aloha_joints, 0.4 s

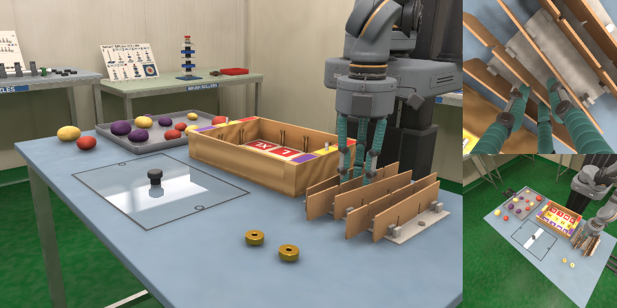R joints -51 27 37 124 -6 22 19, 443 246 39, 0 0 -100, 1 100 0, 31. Torso joints 796. Base. Camera 1079 649 336, -60 -74 -32, -77 63 0
[-0.884, 0.471, 0.641, 2.165, -0.098, 0.387, 0.327, 0.24, 0.796, 0.000, 0.000, 0.000]

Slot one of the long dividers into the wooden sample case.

[-0.886, 0.470, 0.642, 2.165, -0.099, 0.387, 0.330, 0.00, 0.796, 0.000, 0.000, 0.000]
